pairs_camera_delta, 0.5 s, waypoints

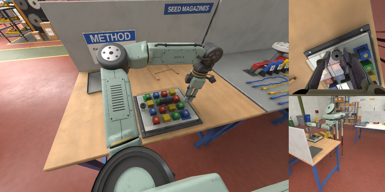R 252 -1 558, 0 68 74, -17 73 -67, 38. Base. Camera 499, 0 -68 -74

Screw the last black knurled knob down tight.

position x=+0 y=+0 z=+0 rotation rx=+0.0 ry=+0.3 rz=+0.4 grip=-20 | base forward=+0 left=+0 turn_left=+0.0
